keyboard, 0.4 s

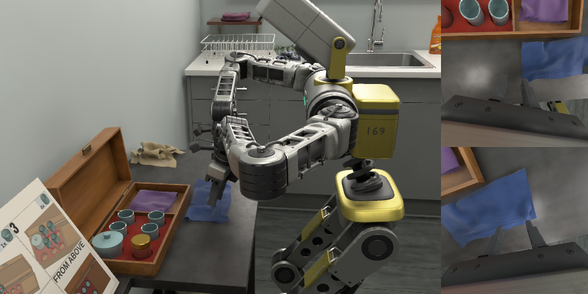R -6 613 1260, 0 100 0, 22 0 98, 47. L -28 576 1042, -24 96 11, 40 0 92, 29. Base. Camera 1452, -1 38 92, 100 3 0

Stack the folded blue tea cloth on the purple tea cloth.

R> a28 f10 s40 q4 z5 L> a29 r19 s41 e15
